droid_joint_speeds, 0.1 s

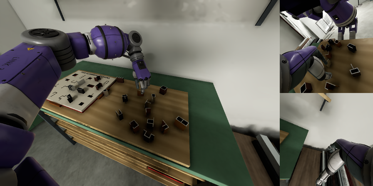R joints 169 75 -78 115 -85 115 -129, 369 -339 366, 0 0 -100, 97 -26 0, 96, tips 15 -12 123, 21 106 124, 4 106 125, -13 107 122. L joints 135 43 -107 71 138 -92 -100, 519 209 102, 0 0 -100, 58 81 0, 19, tips 15 -23 125, 15 -71 126, 6 -44 74, -10 -41 66. Torso joints 353. Base. Head 27 40. Camera 184 39 392, 68 35 -64, 45 -89 0

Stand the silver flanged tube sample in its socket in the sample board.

[0.04, -0.04, 0.02, -0.04, 0.01, 0.04, 0.00, 0.00, 0.000, 0.000, 0.000, 0.000, 0.000, 0.000, 0.000, 0.000, 0.000, 0.000, 0.000, 0.000, -0.15, -1.09, -0.05, -1.15, -0.15, -0.73, -1.17, 0.80, 0.000, 0.000, 0.000, 0.000, 0.000, 0.000, 0.000, 0.000, 0.000, 0.000, 0.000, 0.000, -0.017, 0.000, 0.000, 0.00, 0.00, 0.00]
